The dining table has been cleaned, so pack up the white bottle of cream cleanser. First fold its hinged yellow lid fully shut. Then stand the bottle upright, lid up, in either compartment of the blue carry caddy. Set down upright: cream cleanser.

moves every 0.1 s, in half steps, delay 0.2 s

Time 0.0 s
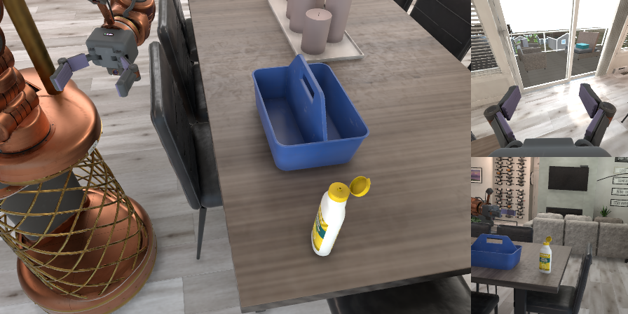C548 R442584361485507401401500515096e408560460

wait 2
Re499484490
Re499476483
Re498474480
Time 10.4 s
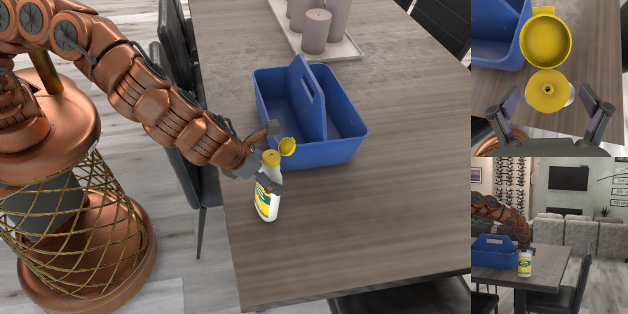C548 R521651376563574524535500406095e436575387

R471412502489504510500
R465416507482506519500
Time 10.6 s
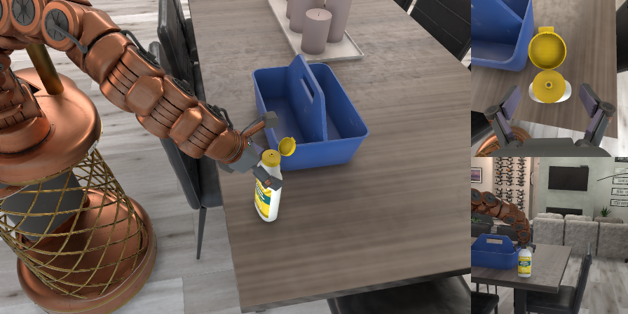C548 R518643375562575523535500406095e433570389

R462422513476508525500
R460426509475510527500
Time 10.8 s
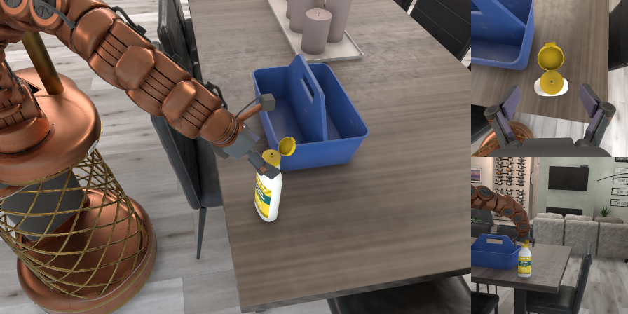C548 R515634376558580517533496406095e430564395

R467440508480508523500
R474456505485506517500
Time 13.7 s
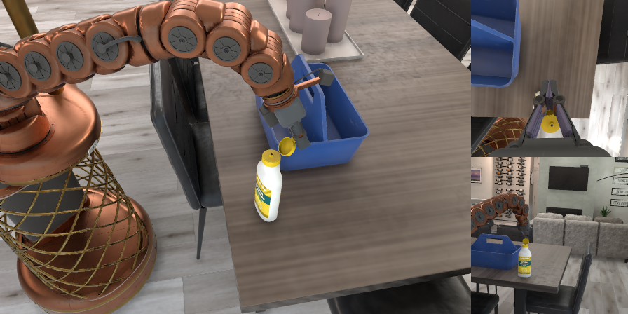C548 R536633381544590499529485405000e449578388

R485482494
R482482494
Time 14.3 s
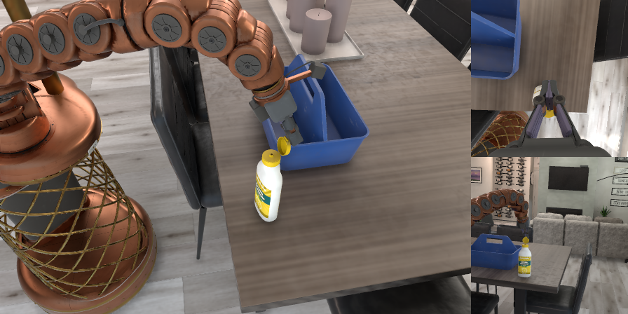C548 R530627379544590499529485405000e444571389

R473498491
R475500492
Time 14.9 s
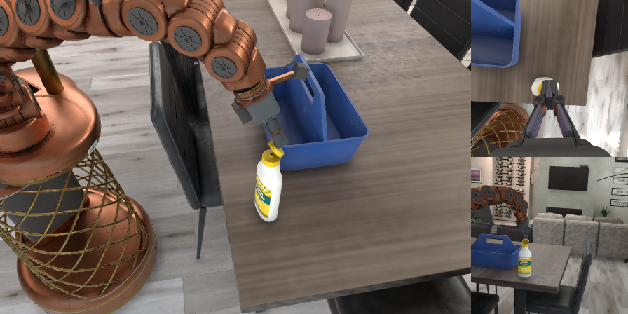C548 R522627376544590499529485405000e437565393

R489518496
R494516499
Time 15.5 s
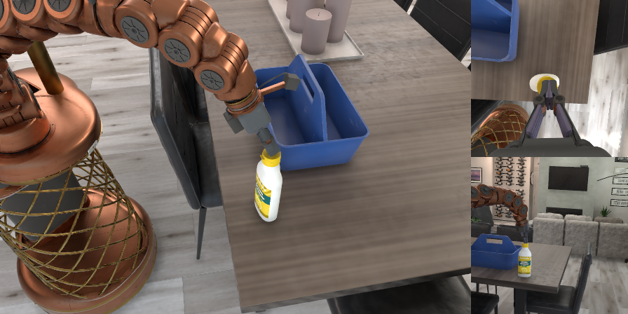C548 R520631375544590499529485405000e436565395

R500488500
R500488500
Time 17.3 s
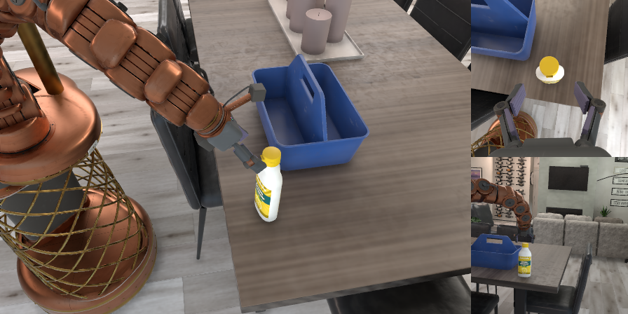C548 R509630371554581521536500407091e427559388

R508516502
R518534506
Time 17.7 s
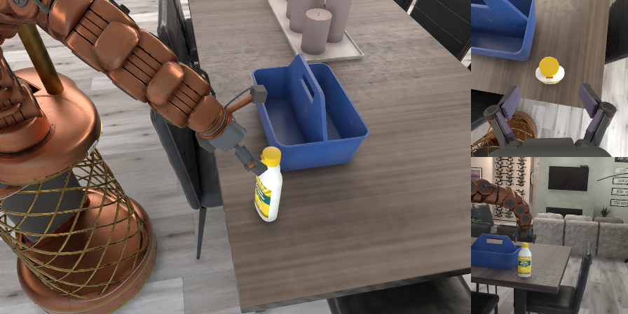C548 R511633372554581521536500407096e429561388

R531564514
R532564512
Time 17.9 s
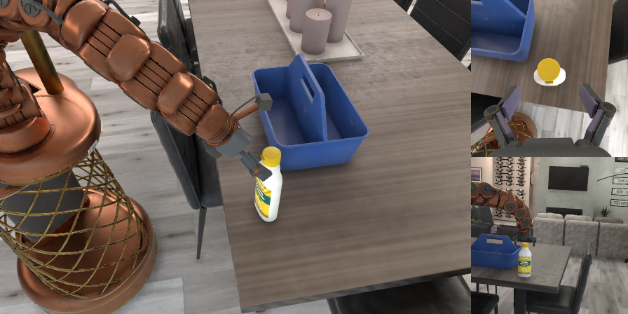C548 R513639373554581521536501407096e432565388

R528554512499500497500
R522542511
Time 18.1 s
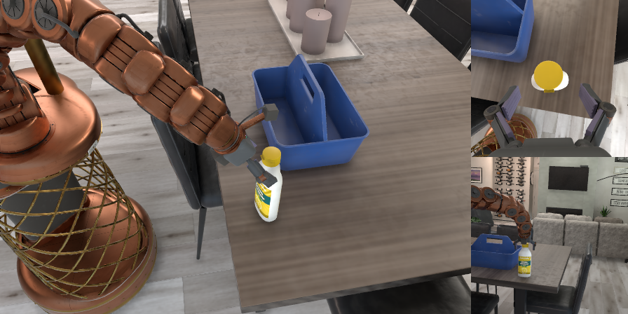C548 R517646374554582521536501407096e435570387

R518532508
R516526505
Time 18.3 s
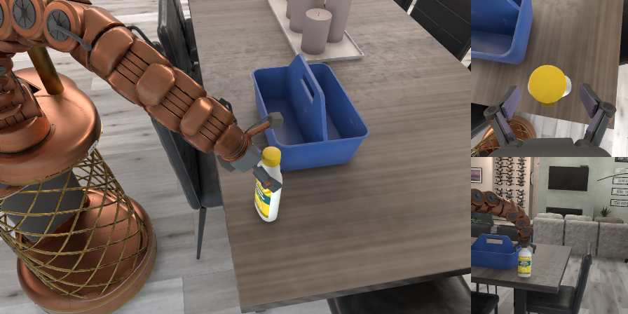C548 R519651375554581521536501407096e437573387

R511514502
hold
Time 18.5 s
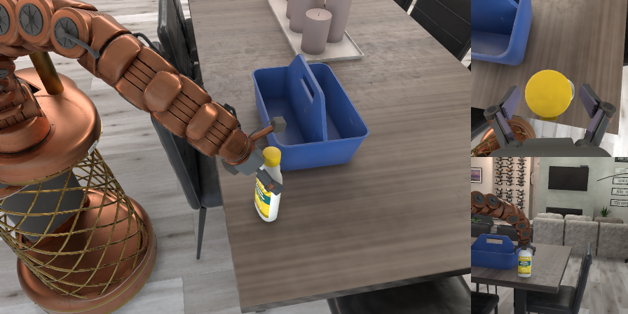C548 R521654376554581521536500407096e439576386

R500498500
hold
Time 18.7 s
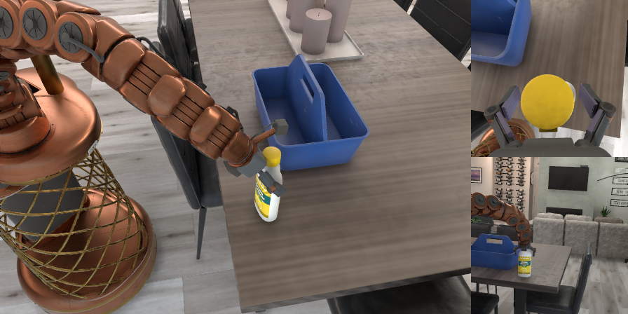C548 R522654376555581521536500407096e439576386

hold
R500500500500500500460
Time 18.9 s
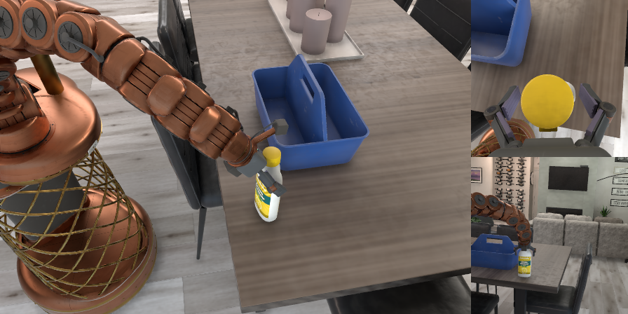C548 R522654376555581521536500407096e439576386

R500500500500500500460
R500498500500500500460
R500498500500500500460
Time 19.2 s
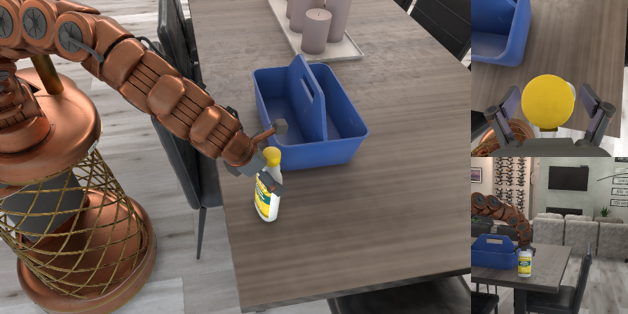C548 R522654376555581521536500407094e439576386

R500500500500500500460
R500502500500500500490
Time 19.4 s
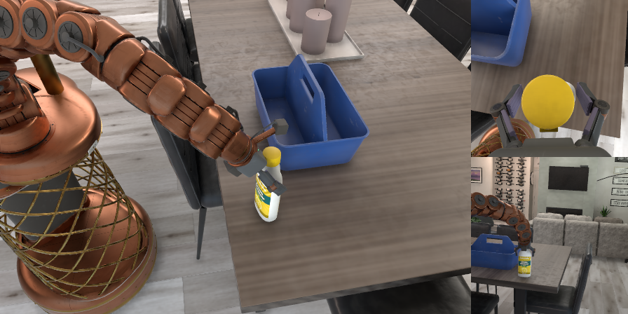C548 R522654376555581521536500407080e439576386

R500502500500500500490
R500502500500500500490
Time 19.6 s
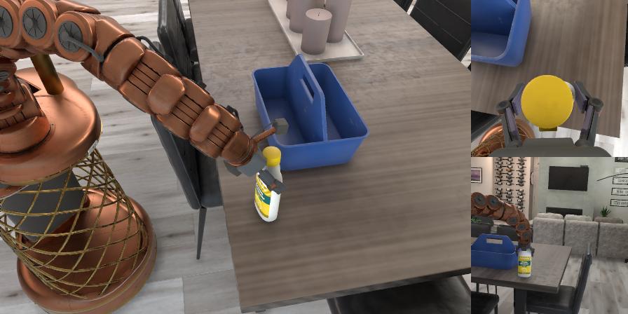C548 R522654376555581521536500407078e439576386

R500492500
R500474500
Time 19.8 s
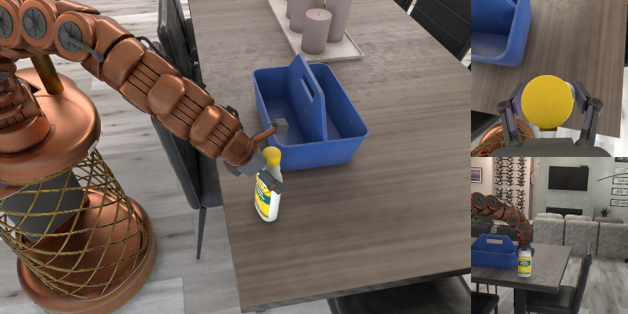C548 R522654376555581521536500407078e439576386

R501446503
R501420505
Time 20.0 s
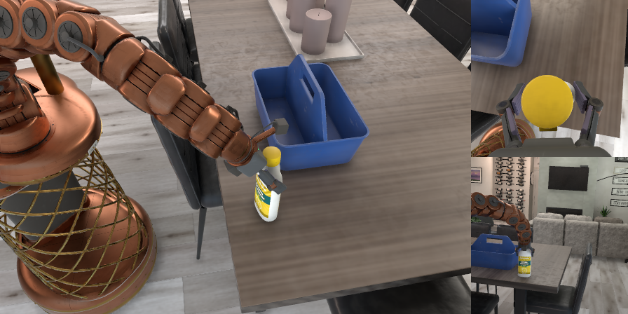C548 R522653376554581521536500407078e439575387

R503402511
R505394515501502498500
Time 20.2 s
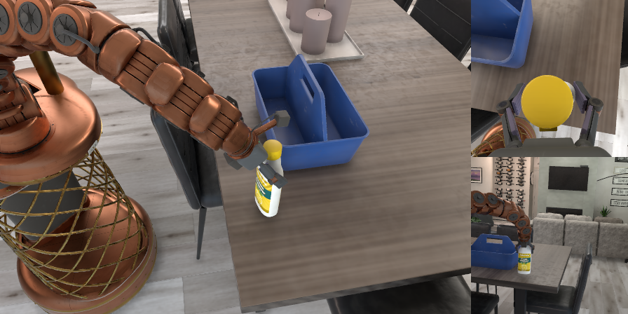C548 R522645377554581521536500407078e437571387

R511398525
R515408541
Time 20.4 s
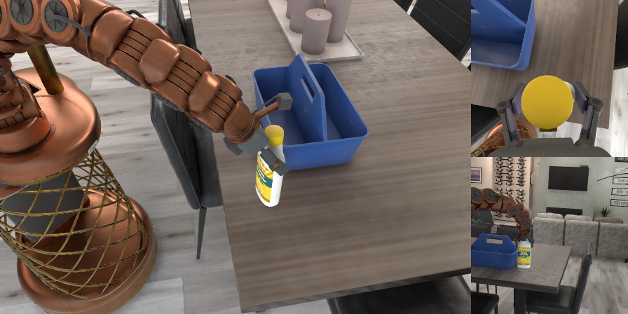C548 R522634378555581521535500406078e435566389

R525422564
R531444581501502498500
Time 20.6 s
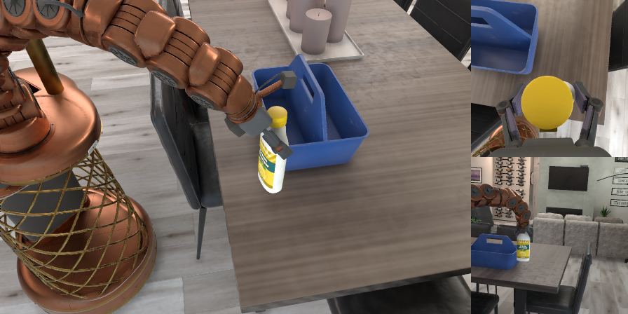C548 R524625382555581520535500406078e434563390

R534466592
R533484597500502500500
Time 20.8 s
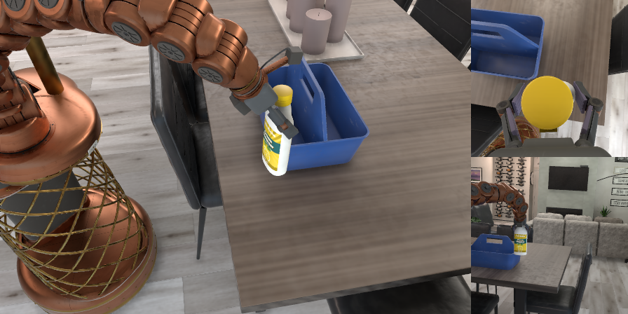C548 R527619390555581520534500406078e435561394

R535496598
R536500600e525512552
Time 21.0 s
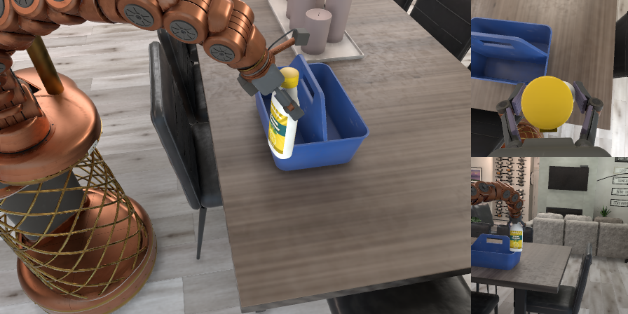C548 R530617398555581520533500406078e436561397

R533502594
R530500590501502498500
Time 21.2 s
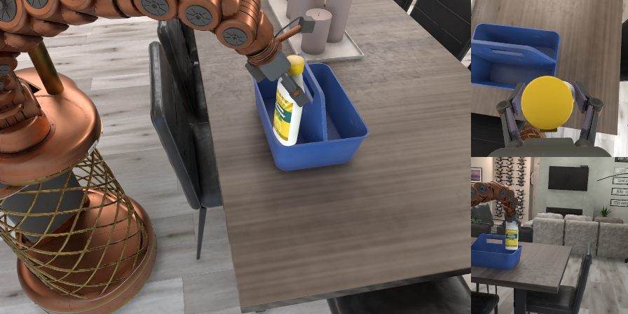C548 R535617411555581520533500406078e441563405

R525498575
R518500555
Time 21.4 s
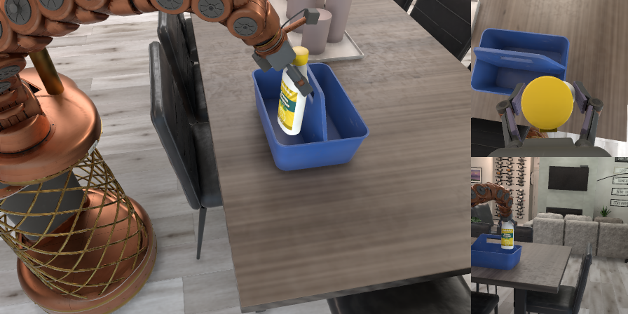C548 R537618418555581519533500406078e442564407

R510500529500500500500
hold
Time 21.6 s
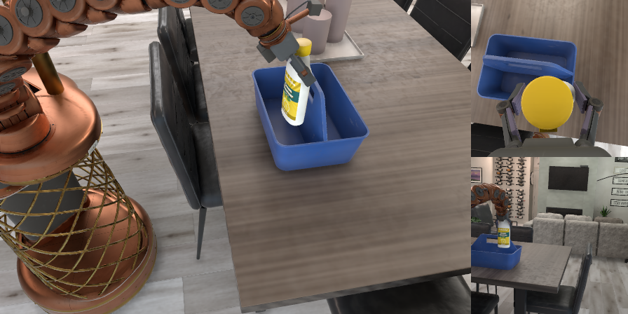C548 R540618427556581519532500405078e445567412

R499496502
hold
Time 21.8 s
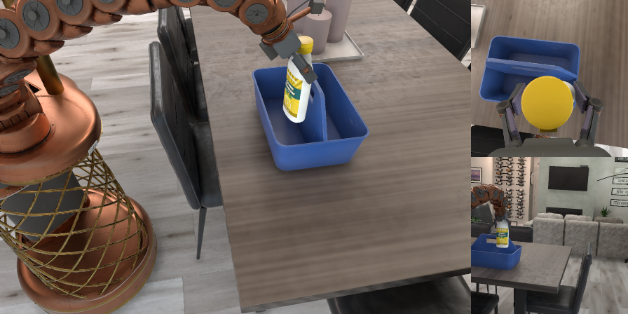C548 R541618429555581519532500405078e446567413

hold
R503512502
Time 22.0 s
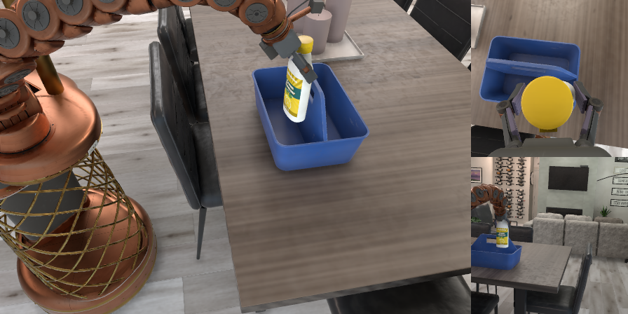C548 R541618428555581519532500405078e446568413

R506532506500498500500
R506558506
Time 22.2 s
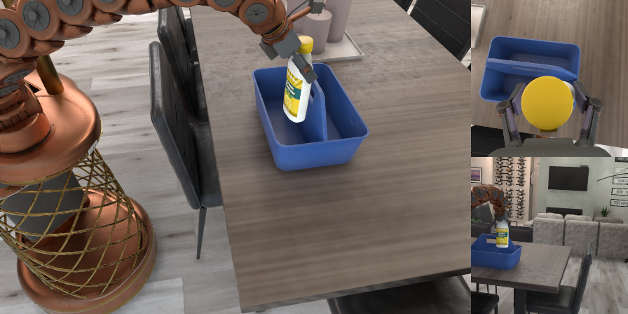C548 R541619429556581519532500405078e447568413

R502574501
R501590498
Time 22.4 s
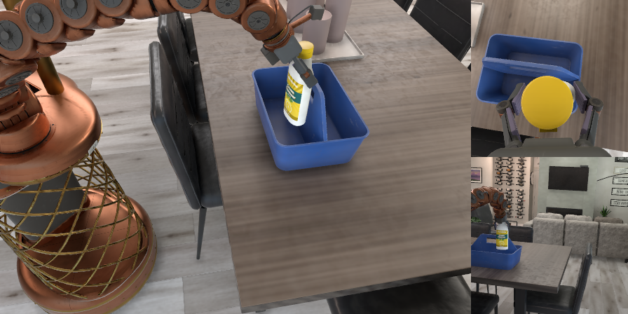C548 R542625430555581520534500406078e448571414

R497594501
R497580498
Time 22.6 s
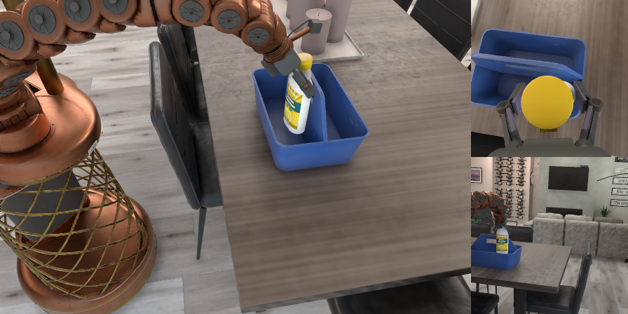C548 R542635430555581520533500406078e448576415

R497564498
R497544498
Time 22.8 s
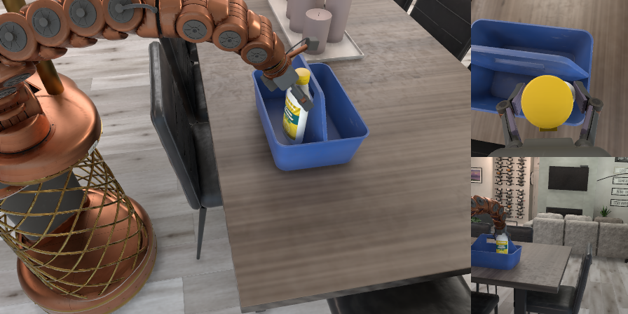C548 R543644430556581520533500406078e449580415

R497528498
R498518496
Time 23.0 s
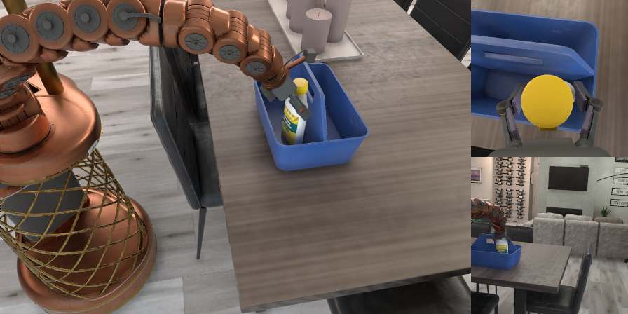C548 R542650430555581520533500406078e449583416

R498514499
R499508502
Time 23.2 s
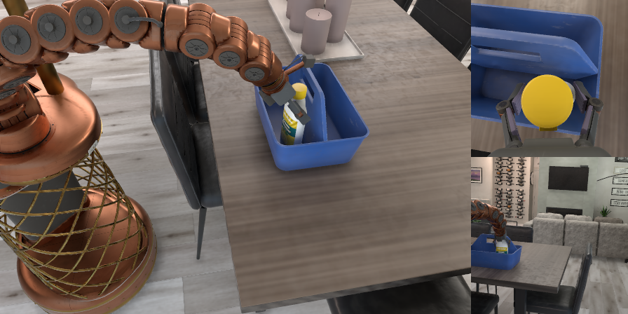C548 R542652429555581520533500406078e450585415

hold
hold
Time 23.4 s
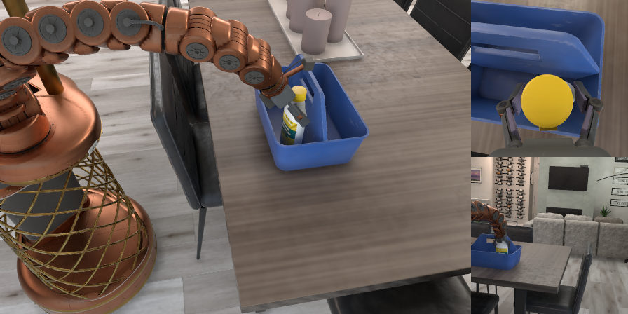C548 R542653429556581520533500406078e450585415

R500504500500500500517
hold
hold
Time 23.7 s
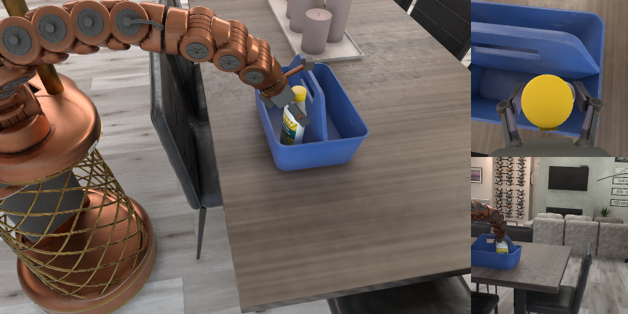C548 R542653429556581520533500406079e450585416

hold
hold
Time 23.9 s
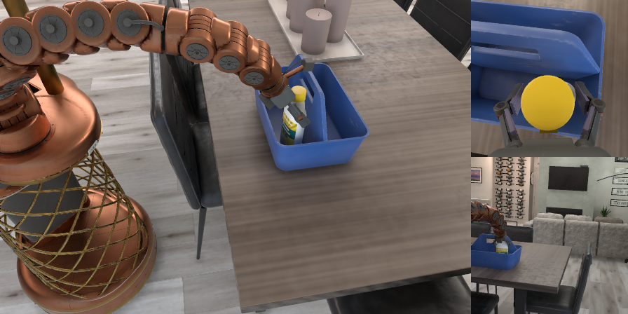C548 R542654429556581520533500406089e450585416

hold
R497492501
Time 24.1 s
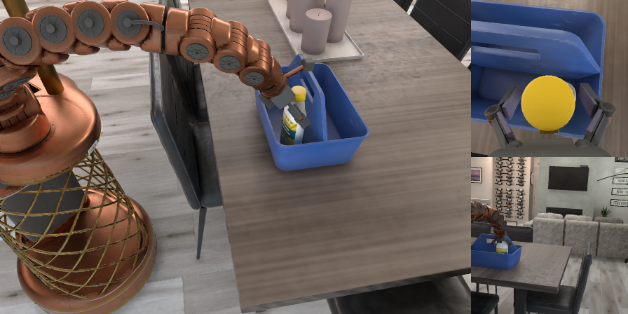C548 R542654429556581520533500406095e450585416

R494478499
R489456496
